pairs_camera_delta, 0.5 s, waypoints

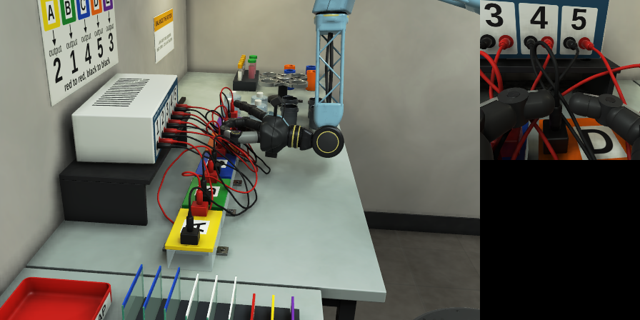R -46 -87 1311, -98 -14 17, 21 -38 90, 13, tips 0 -17 157, 30 124 157, 0 19 160, -30 125 156. Base. Camera 550, 2 -92 -39

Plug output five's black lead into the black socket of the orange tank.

position x=+4 y=+1 z=-2 rotation rx=+0.4 ry=+0.0 rz=-1.0 grip=+57 thumb thumb_x=+0 thumb_y=-40 thumb_z=+6 index index_x=+0 index_y=+0 index_z=+0 middle middle_x=+0 middle_y=+20 middle_z=+7 ring ring_x=+0 ring_y=+0 ring_z=+1 | base forward=+0 left=+0 turn_left=+0.0
